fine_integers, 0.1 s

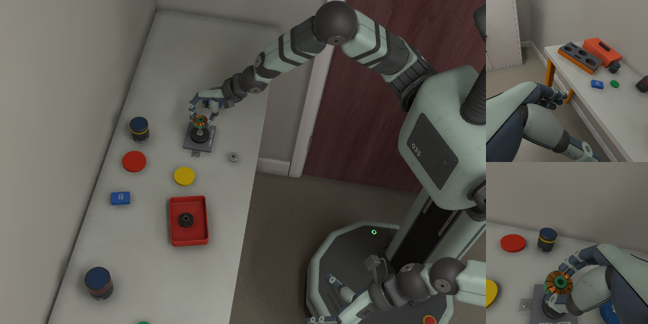R 535 -400 968, 41 22 -88, 47 -88 -1, 34, tips 13 15 104, 20 61 105, 6 62 105, -8 36 47. L 504 192 1056, 40 -74 -54, -70 -63 34, 81, tips 13 10 103, 18 -89 104, 3 -89 105, -11 -90 102. Base. Camera 897 516 2233, -27 -49 -83, -91 41 6
53530,-40023,96836,-28504,-7056,-7073,3351,1276,1529,10426,1995,6101,10516,554,6179,10524,-844,3566,4674,50401,19170,105613,21775,-7448,9210,8060,1259,1028,10332,1776,-8898,10427,337,-8947,10526,-1057,-9013,10209,0,0,0

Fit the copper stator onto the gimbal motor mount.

52902,-41591,95667,-28944,-6110,-7050,1856,1342,2782,10153,1969,5475,10409,535,5534,10366,-842,3570,4666,50419,19178,105615,21770,-7437,9203,8060,1259,1026,10332,1776,-8897,10428,337,-8946,10527,-1057,-9014,10208,7,-4,4
